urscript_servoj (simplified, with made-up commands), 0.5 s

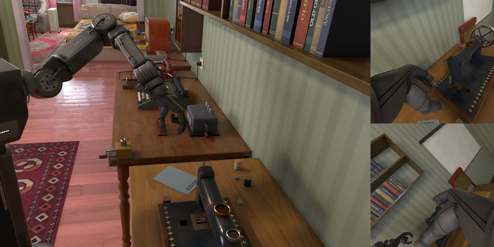R joints 42 37 -11 143 -114 62 -71, 408 -39 485, -3 100 -3, 100 3 -4, 81, tips 13 -10 103, 18 89 104, 3 90 105, -11 90 102, -24 88 86. L joints 20 122 -32 121 80 -29 74, 458 454 297, 23 -26 -94, -85 -53 -6, 31, tips 13 -18 104, 20 -61 105, 5 -62 105, -8 -34 55, -17 -33 50. Torso joints 705. Camera 1065 -145 741, -61 66 -44, 72 69 5
right: servoj([0.7302, 0.6465, -0.1900, 2.4937, -1.9839, 1.0761, -1.2432])
right: rq_move(0)
right: set_thumb([0.013, -0.010, 0.103])
right: set_index([0.018, 0.089, 0.104])
right: set_middle([0.003, 0.090, 0.105])
right: set_ring([-0.011, 0.090, 0.102])
right: set_little([-0.024, 0.088, 0.086])
left: servoj([0.3408, 2.1330, -0.5537, 2.1114, 1.3974, -0.5019, 1.2867])
left: rq_move(156)
left: set_thumb([0.013, -0.018, 0.104])
left: set_index([0.020, -0.061, 0.105])
left: set_middle([0.005, -0.062, 0.105])
left: set_ring([-0.008, -0.034, 0.055])
left: set_little([-0.017, -0.033, 0.050])
set_torso([0.705])

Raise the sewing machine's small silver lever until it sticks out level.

right: servoj([0.7284, 0.6477, -0.1875, 2.4946, -1.9816, 1.0748, -1.2442])
left: servoj([0.1953, 1.5677, -0.4446, 1.8597, 0.7771, -0.6964, 1.7866])
left: rq_move(141)
left: set_thumb([0.013, -0.015, 0.104])
left: set_index([0.020, -0.064, 0.105])
left: set_middle([0.005, -0.064, 0.105])
left: set_ring([-0.008, -0.033, 0.055])
